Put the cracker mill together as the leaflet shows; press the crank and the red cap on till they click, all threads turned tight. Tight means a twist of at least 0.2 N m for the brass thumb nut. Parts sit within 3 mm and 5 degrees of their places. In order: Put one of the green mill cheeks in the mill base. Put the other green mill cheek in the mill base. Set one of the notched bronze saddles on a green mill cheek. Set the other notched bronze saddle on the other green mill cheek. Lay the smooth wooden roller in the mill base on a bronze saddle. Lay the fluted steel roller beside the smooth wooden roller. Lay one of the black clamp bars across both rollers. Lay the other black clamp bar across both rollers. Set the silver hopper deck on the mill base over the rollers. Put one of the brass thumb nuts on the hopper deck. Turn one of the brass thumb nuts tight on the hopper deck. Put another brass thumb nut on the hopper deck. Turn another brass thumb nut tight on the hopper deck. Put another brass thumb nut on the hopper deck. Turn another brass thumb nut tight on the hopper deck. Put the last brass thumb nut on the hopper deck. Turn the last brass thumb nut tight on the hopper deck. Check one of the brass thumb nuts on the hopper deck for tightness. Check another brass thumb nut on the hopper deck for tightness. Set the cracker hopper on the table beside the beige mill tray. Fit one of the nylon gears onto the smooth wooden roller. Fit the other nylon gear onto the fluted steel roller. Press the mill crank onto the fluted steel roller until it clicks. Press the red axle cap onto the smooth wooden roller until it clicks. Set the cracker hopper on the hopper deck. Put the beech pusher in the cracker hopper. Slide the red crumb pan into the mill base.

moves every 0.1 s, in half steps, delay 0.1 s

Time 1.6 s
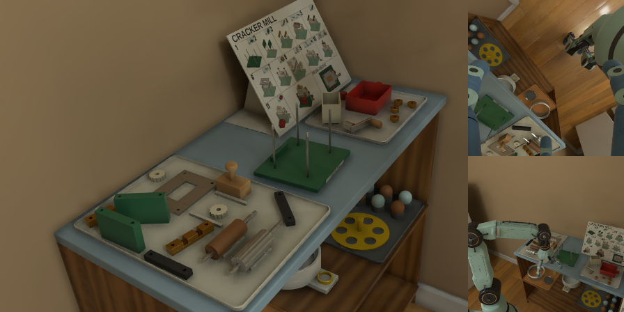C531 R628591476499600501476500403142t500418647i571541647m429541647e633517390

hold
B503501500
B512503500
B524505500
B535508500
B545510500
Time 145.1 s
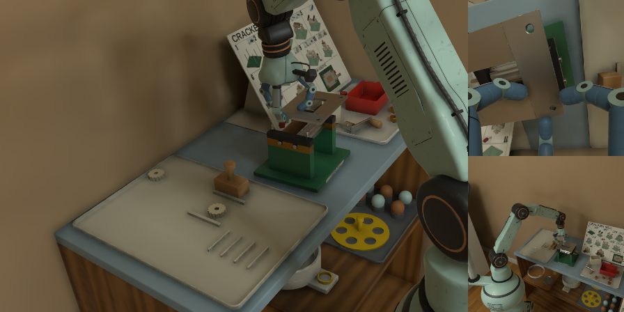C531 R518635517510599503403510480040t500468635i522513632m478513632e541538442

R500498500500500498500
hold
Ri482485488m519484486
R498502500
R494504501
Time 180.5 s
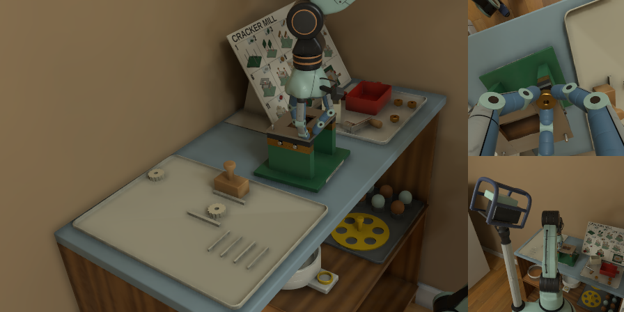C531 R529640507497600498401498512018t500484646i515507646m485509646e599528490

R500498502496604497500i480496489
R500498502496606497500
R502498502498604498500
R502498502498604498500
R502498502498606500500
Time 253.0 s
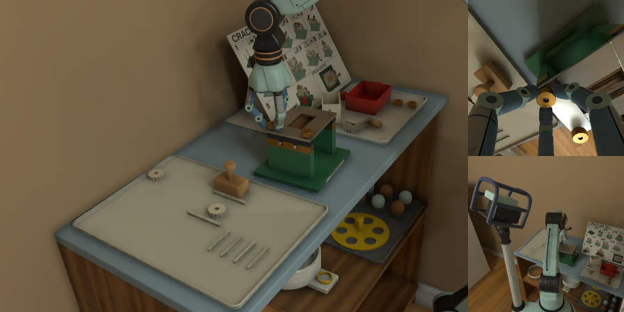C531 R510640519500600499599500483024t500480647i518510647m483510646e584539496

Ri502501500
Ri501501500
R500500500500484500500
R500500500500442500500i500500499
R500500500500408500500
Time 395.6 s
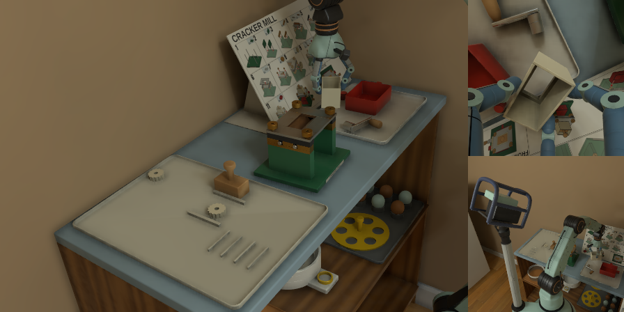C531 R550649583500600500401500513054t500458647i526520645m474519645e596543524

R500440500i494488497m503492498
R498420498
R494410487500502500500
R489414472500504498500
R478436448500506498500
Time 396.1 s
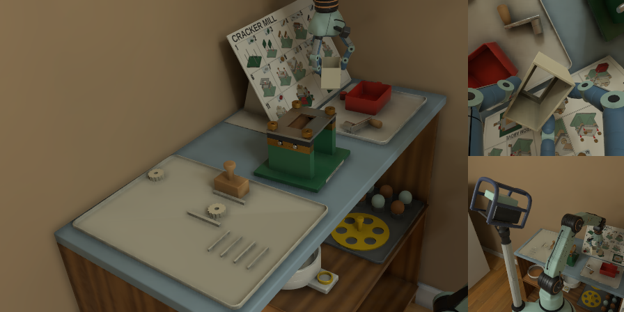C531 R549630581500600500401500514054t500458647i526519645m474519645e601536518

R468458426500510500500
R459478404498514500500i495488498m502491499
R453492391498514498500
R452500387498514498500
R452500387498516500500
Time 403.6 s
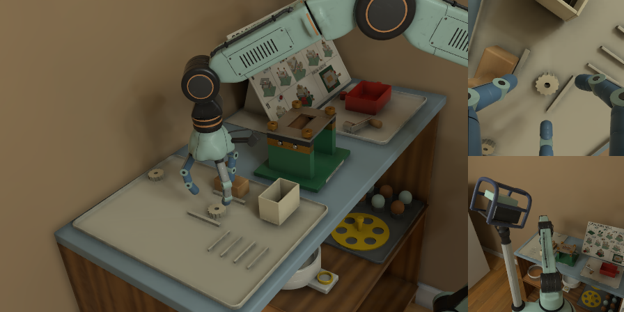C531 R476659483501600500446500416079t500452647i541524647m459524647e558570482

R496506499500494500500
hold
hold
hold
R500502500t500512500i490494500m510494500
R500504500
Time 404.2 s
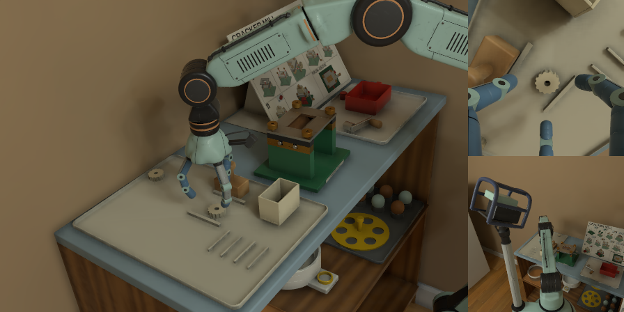C531 R476660483500600500450500414079t500452647i541524647m459524647e558571482

R500506500t500512500i490494500m510494500
R500508500t500503499i497498499m503498499
R500510500t500508498i491494498m509494498
R500512498t500502500i498499500m502498500
R500510498t500507499i492495498m508495498
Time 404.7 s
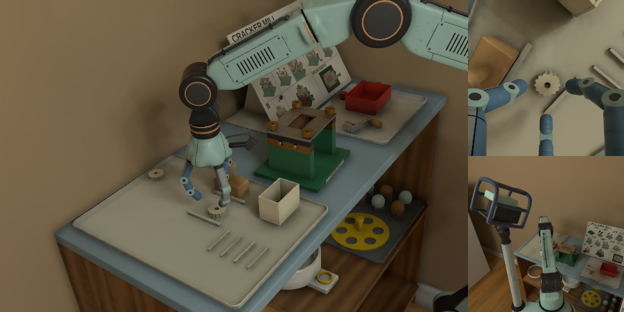C531 R476662483500600500449500414047t500469646i528516646m473516646e557572482

R500510498t500499501i501501501m499501501
R500512500i501500501m499501501
R500514500
R500518500
R500520498
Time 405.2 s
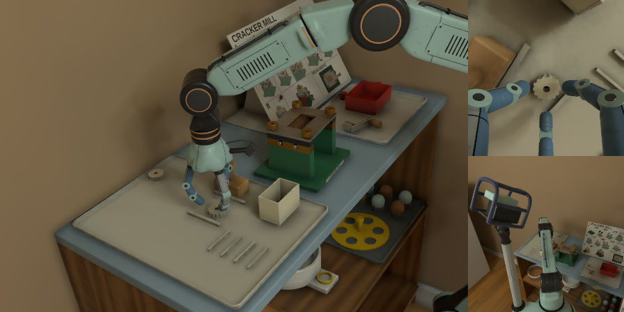C531 R475665483500600500449500414046t500469647i527515646m473515647e556573481

R500522498
R500522500
R500518502
R500512500
hold
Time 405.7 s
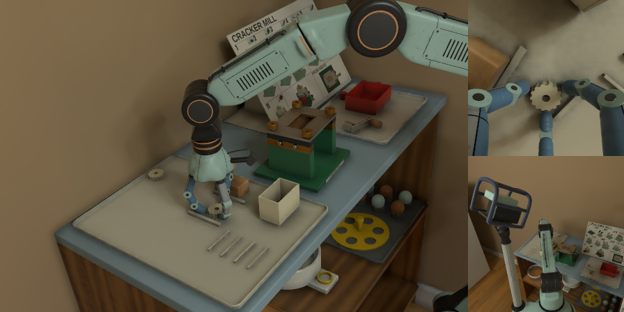C531 R475670482500600500449500414046t500468647i527515647m473516647e555576481

hold
hold
Rt500505500i496498500m504498500
R500502500500500500500
Rt500505500i496498500m504498500
Rt500505500i496498500m504498500
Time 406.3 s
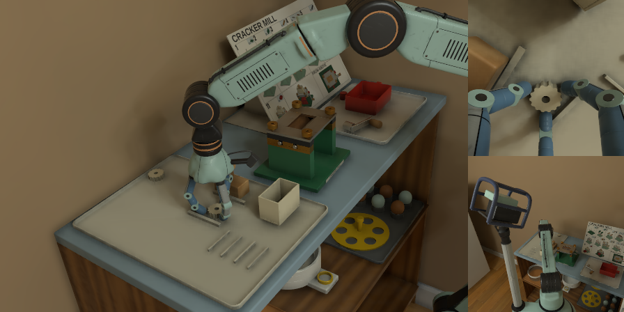C531 R475671482500600500449500414039t500473647i524514646m476514646e555576481

Rt500505500i496498500m504498500
Rt500505500i496498500m504498500
Rt500501500i499499500m501499500
Rt500506497i492495496m508495496
Rt500512494i485491492m515491492
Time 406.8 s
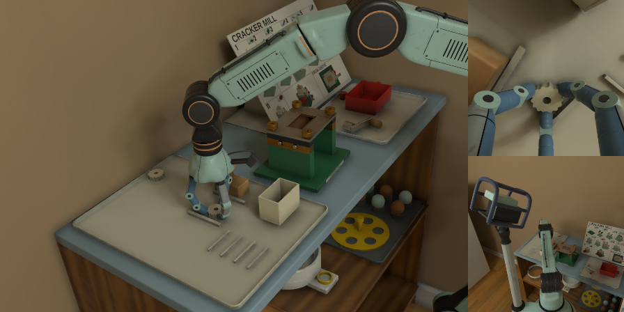C531 R475671482500600500449500414033t500477647i522513647m478513647e555576481

Rt500516493i481489490m519489490
Rm518490491
hold
Rt500514494
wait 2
R500498500
R500492500
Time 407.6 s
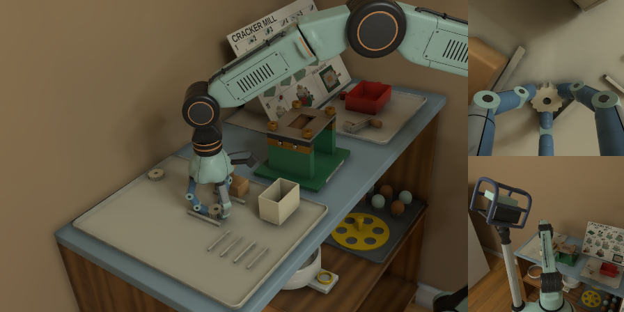C531 R475671482500600500449500414030t500478646i521512646m480512646e555576481

R500480500
R498470500
R498462500
R500462500
R500468500
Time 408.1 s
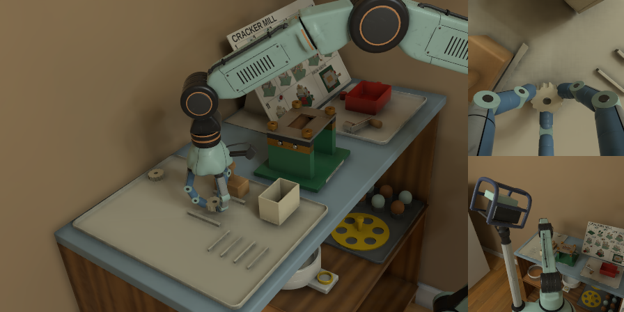C531 R475665482500600500449500414030t500478646i521512646m480512646e557573481

R500478500
R500490500
hold
hold
R500486500
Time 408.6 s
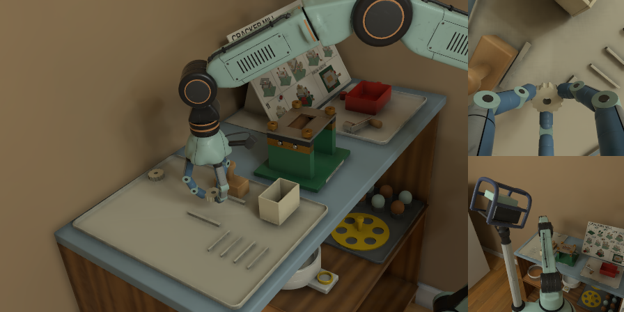C531 R475660482500600500449500414030t500478646i521512646m480512646e558571481

R500468500
R500446500
R500426500
R500402502
R502394502500502500500
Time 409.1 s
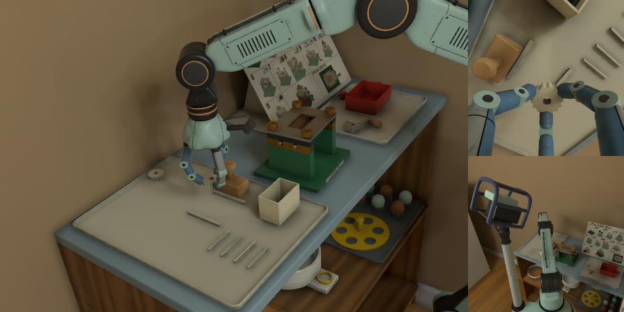C531 R475646482500600500449500414030t500478646i521512646m480512646e561565481

R507400507496508501500
R513418516491514505500
R523440530487522508500
R534462540480530509500
R543482548474536508500
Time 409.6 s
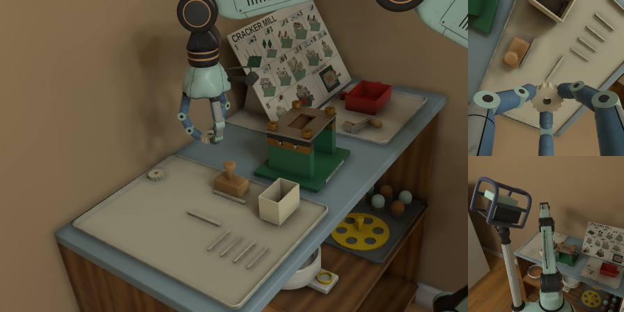C531 R478624486495600494441493420030t500478646i521512646m480512646e567555484

R546494552470542507500
R548500555468542507500
R549500557467542505500
R551500557463542502500
R550502555463540502500i481490491m517489491
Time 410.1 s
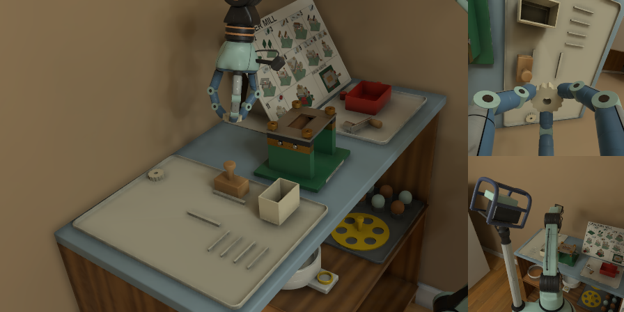C531 R491622499482594471417469454030t500478646i521512646m480512646e582541495

R549502557462540500500
R548502555460538495500
R548502555459536493500
R548502555459534493500
R549502557457534491500
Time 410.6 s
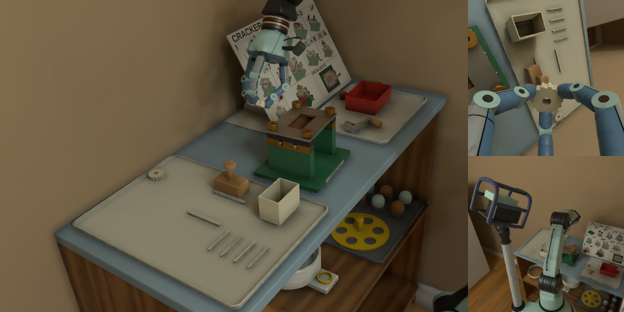C531 R505622515466577446407463505030t500478646i520512646m479512646e592537508

R550502555457530489500
R550504555456528486500
R548504553456526486500
R548504553454526484500
R548504553452522484500
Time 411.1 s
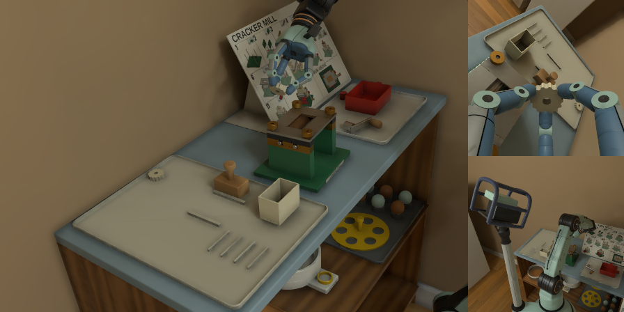C531 R518622530455555429411484544030t500478646i520512646m479511646e595542522

R546504552452520484500
R546504554452518482500
R548504553451514480500
R548504553451512480500
R546508550452510482500i483489491
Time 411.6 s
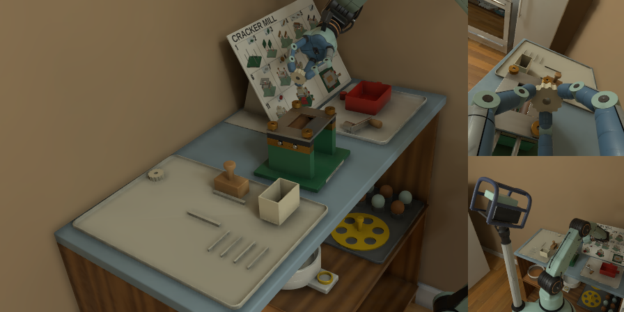C531 R531622545449527418421523557030t500478646i520512646m479511646e598554538

R545514548454508482500
R534530540462504484500
R526550529470502487500
R515574517481502493500
R509588508490500496500
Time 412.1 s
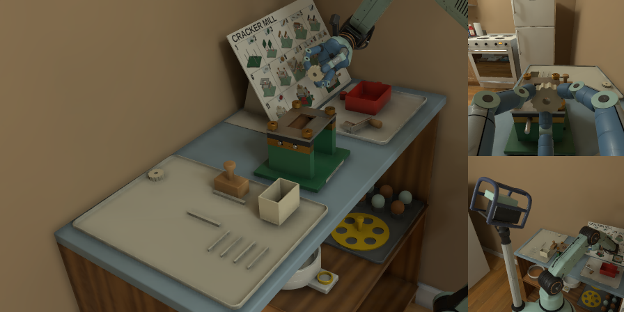C531 R541628555447506415429552548030t500478646i520512646m479512646e599567549

R502586500
R499574496
R497550493
R497526493
R499510496
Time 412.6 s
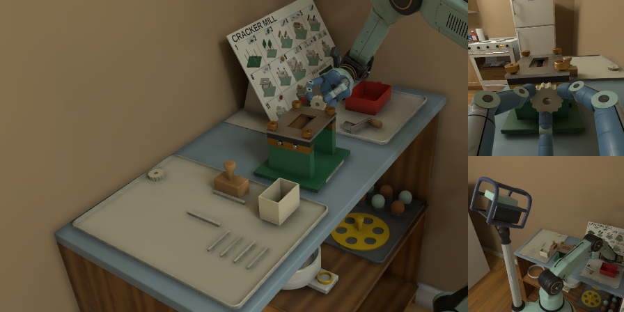C531 R541649555447503415430556545030t500478646i520512646m479512646e596583556

hold
hold
Rm518491491
R498500500
R496502497500502502500
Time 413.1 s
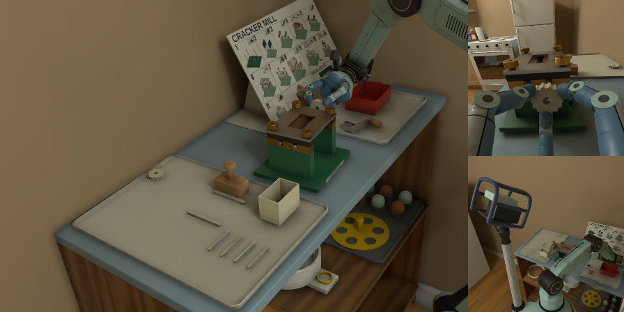C531 R541649555447503415430555545030t500478646i521512646m480512646e596583556

R495504493502504502500
R493504493502502502500
R493502493502502502500
R493502491502502502500
R493500491
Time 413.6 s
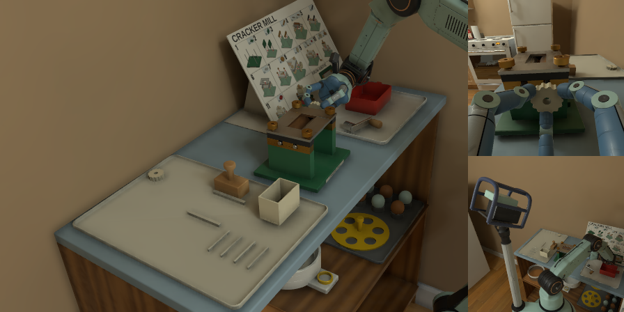C531 R539650553445503416430553548030t500478646i521512646m480512646e595582555

R493498493
R495500493
R495500491t500514493m517489491
R493500491
R493500491
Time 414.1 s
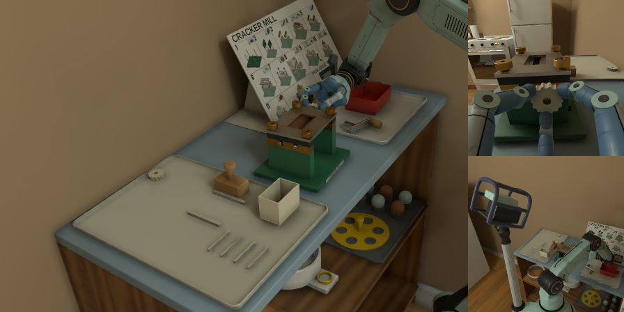C531 R538650551445503417430553548030t500478646i521512646m479512646e594582554

R495500491
R495498491
R493500491
R493500491
R493500491
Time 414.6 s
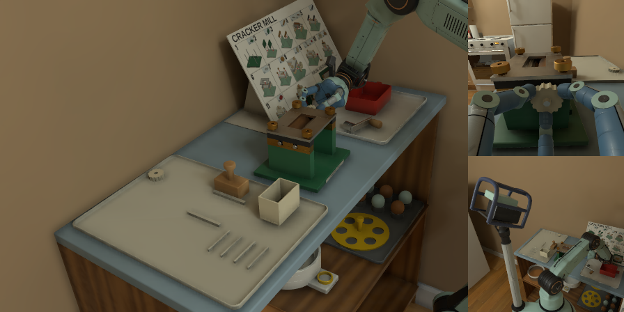C531 R536650548445503416430553548030t500478646i520512646m479512646e593581553

R495500491
R495500491
R493500491
R493498491
hold
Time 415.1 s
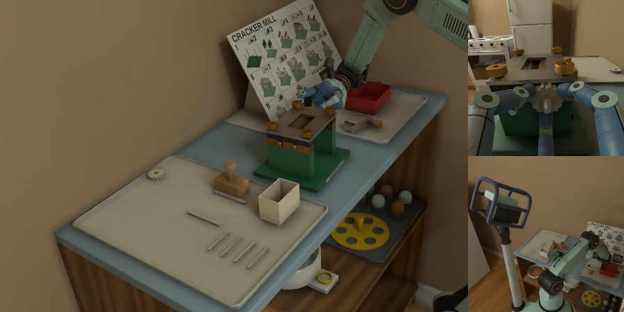C531 R535650546445503416430553548030t500478646i520512646m479512646e592580552

R500500500
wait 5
Rt500512495i484490492m516491492
Rt500506498i493496497m508496497
Rt500499500i501500500m499500500
Rt500497500i502501500m498501500
Rt500496500i503501500m497501500
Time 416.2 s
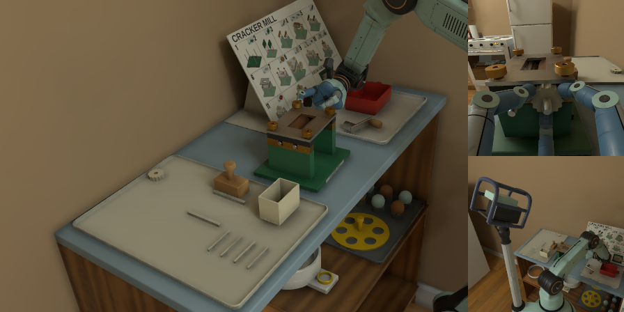C531 R535650546445503416430553548033t500477646i522513646m478513646e592580552

Ri502501500
hold
Rt500497501i501501500
Rt500496501
hold
Rt500495501m501500500
Rt500495501
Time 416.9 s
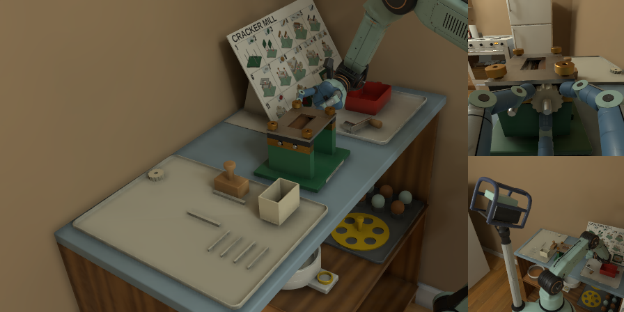C531 R535651546445503416430553548037t500476645i524514646m476514646e592580552

Rt500495501
Rt500494502
R503498505
R508498512t500494502
R516496523t500496501
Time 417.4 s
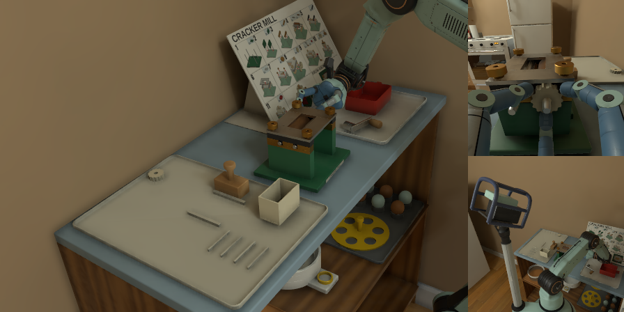C531 R535650547445503416430553548040t500471646i524515646m476514646e592580552

R523494534t500502500
R522480536t500502499m499500500
R519460530t500501500i501500501
R511436518t500499500m498501500
R505416509
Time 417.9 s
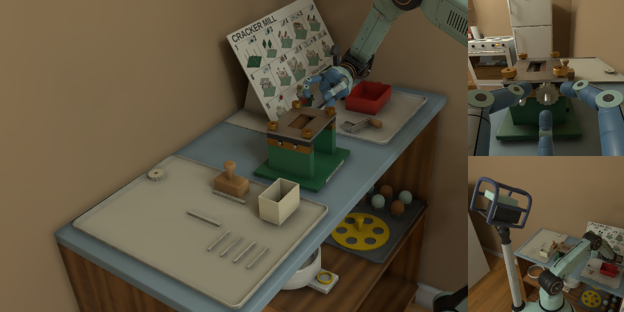C531 R541641555445503417430553548041t500472646i525515647m475514646e597576553

R502412502
R500412500
R500432500
R500454500
R500476502
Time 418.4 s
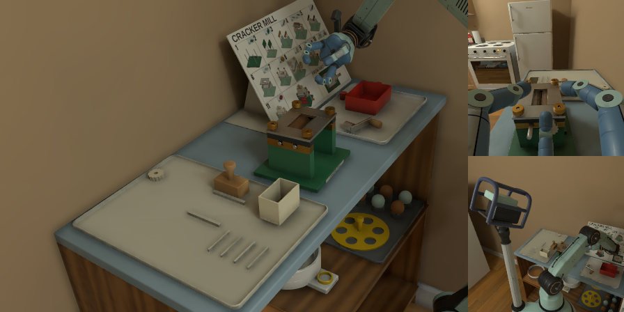C531 R541621555445503417430553548042t500471646i525515647m474515646e601563548

R500490500
hold
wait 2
B501501500
B502505500
B504509500
